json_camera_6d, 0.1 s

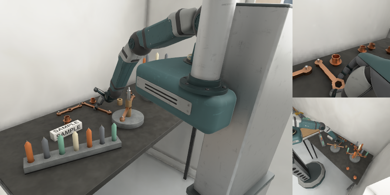R -308 56 1231, -65 69 32, 3 -40 91, 18, tips 15 23 124, 15 68 126, 6 45 62. Base. Camera 1342, 7 -91 -40
{"arm": {"position": [-0.308, 0.056, 1.231], "rotation": [-0.763, -0.598, -0.243, 0.026, -0.405, 0.914], "gripper": 0.018, "thumb": [0.015, 0.023, 0.124], "index": [0.015, 0.068, 0.126], "middle": [0.006, 0.045, 0.062]}, "base": [0.000, 0.000, 0.000]}

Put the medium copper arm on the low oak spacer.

{"arm": {"position": [-0.308, 0.056, 1.231], "rotation": [-0.763, -0.599, -0.244, 0.024, -0.403, 0.915], "gripper": 0.027, "thumb": [0.015, 0.017, 0.124], "index": [0.015, 0.075, 0.125], "middle": [0.006, 0.044, 0.068]}, "base": [0.000, 0.000, 0.000]}
